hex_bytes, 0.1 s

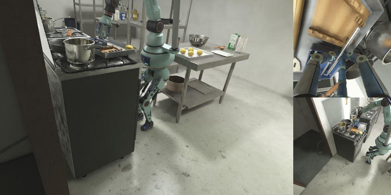R -297 290 1335, -25 93 -26, -67 -36 -65, 5, tips 0 -17 146, 6 4 145, -6 4 146. Base. Camera 1314, 5 49 87, 100 -10 0

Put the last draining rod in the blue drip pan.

7077CE7F18737FE7FBFFF800800800800800800800800800800800800
